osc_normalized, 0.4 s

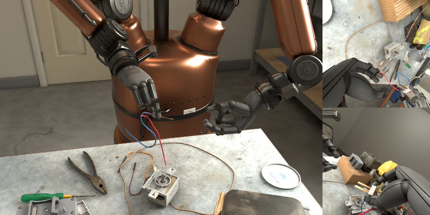R 511 -108 152, 42 31 -85, 88 10 47, 10, tips 13 23 104, 13 56 105, 6 37 58, -8 34 52. L 521 9 135, -10 -99 11, -11 12 99, 20, tips 13 -23 104, 20 -55 106, 5 -55 105, -8 -34 55. Camera 1094 -199 519, -85 15 -51, 18 98 0

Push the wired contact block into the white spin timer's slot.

[-0.038, -0.223, -0.033, -0.213, 0.192, -0.321, 1.00, 0.000, 0.000, 0.000, 0.000, -0.007, -0.002, 0.000, 0.000, -0.006, 0.000, -0.001, -0.006, 0.065, -0.031, -0.019, 0.134, -0.376, -0.188, 0.51, 0.000, 0.000, 0.000, 0.000, 0.000, 0.000, 0.000, 0.000, 0.000, 0.000, 0.000, 0.000]
